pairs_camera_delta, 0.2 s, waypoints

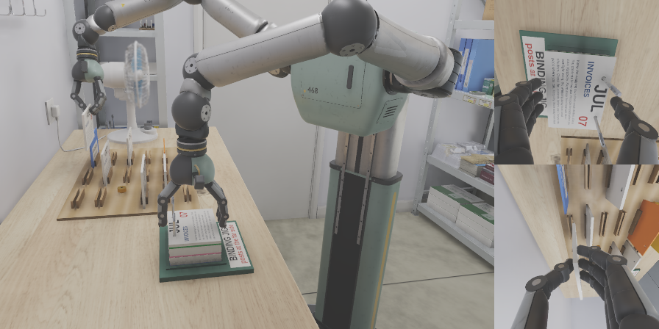R -481 -170 1189, 4 100 0, 98 -4 21, 1, tips 0 -10 145, 23 8 146, 0 9 147, -23 10 147. L -117 114 838, -3 94 34, -98 4 -21, 107, tips 0 63 145, 23 -61 147, 0 -61 147, -23 -61 147. Base. Camera 485, 3 -94 -34

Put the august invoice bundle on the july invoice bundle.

R: position x=+32 y=-2 z=-19 rotation rx=-0.7 ry=+3.0 rz=-5.0 grip=-1 thumb thumb_x=+0 thumb_y=+12 thumb_z=-5 index index_x=+0 index_y=-7 index_z=-3 middle middle_x=+0 middle_y=-7 middle_z=-2 ring ring_x=+0 ring_y=-6 ring_z=-3 | L: position x=-3 y=-48 z=-5 rotation rx=-0.7 ry=-0.1 rz=+3.1 grip=+14 thumb thumb_x=+0 thumb_y=+7 thumb_z=+1 index index_x=+0 index_y=-9 index_z=+0 middle middle_x=+0 middle_y=-9 middle_z=+0 ring ring_x=+0 ring_y=-9 ring_z=+0 | base forward=+0 left=+0 turn_left=+0.0
